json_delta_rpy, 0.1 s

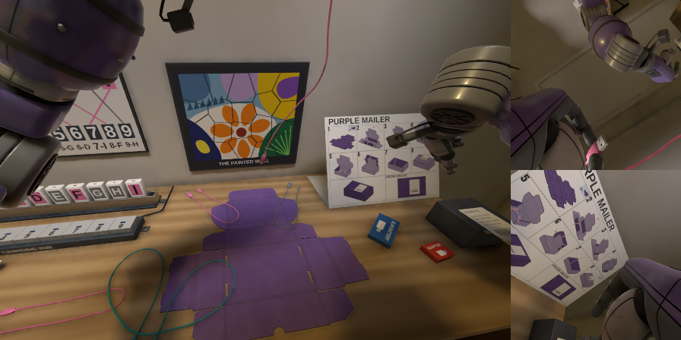R 527 -389 251, -8 -60 -79, 96 -27 10, 14, tips 15 26 124, 15 67 125, 6 43 75, -10 40 66. L 541 -92 530, 79 -61 -5, 61 79 0, 4, tips 17 -34 107, 18 -60 107, 6 -45 63, -10 -43 56. Base. Head 0 33. Camera 200 0 441, 84 0 -54, 0 -100 0

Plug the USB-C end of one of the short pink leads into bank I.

{"left": {"grip": 0.00}, "base": {"forward": -0.8, "left": 18.0, "turn_left": 0.4}}
